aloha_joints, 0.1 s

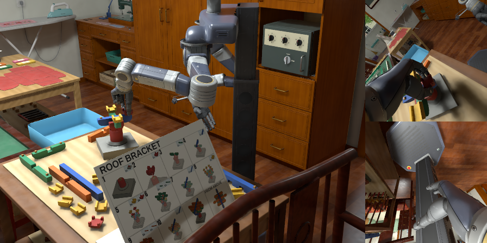R joints -3 -34 9 112 39 -115 77, 85 -82 763, -42 90 -13, -31 -27 -91, 96, tips 15 -12 123, 21 106 124, 4 106 125, -13 107 122, -28 104 102. L joints 98 82 -84 108 114 -75 -52, 353 325 975, 0 -2 -100, -50 87 -2, 32, tips 15 -23 124, 23 -70 125, 6 -69 125, -10 -43 56, -22 -42 51. Torso joints 558. Base. Camera -141 1844 1606, 16 -90 -40, -99 -16 -3
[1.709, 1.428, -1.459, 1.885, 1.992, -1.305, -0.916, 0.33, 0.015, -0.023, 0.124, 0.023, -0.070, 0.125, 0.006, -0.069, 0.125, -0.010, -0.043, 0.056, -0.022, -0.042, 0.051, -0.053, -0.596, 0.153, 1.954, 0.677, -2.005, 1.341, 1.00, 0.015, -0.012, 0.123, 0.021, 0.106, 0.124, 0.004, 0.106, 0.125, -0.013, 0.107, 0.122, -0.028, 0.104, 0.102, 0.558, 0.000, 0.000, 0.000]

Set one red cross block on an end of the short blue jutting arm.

[1.709, 1.428, -1.459, 1.885, 1.992, -1.305, -0.916, 0.34, 0.015, -0.021, 0.125, 0.023, -0.071, 0.125, 0.006, -0.071, 0.125, -0.010, -0.043, 0.056, -0.021, -0.041, 0.051, -0.053, -0.596, 0.153, 1.954, 0.677, -2.005, 1.341, 1.00, 0.015, -0.012, 0.123, 0.021, 0.106, 0.124, 0.004, 0.106, 0.125, -0.013, 0.107, 0.122, -0.028, 0.104, 0.102, 0.558, 0.000, 0.000, 0.000]
